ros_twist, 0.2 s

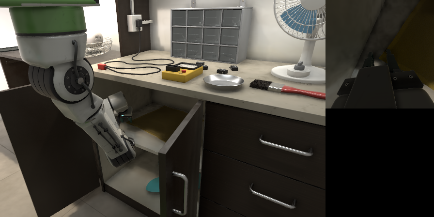R 858 335 439, 52 33 -79, 53 -85 0, 38. Camera 49 -480 1018, 75 52 -41, 56 -83 -2

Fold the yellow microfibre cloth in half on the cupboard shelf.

twist: {linear: {x: 0.006, y: -0.011, z: -0.005}, angular: {x: 0.00, y: 0.00, z: 0.00}}
gripper: {position: 0.024}
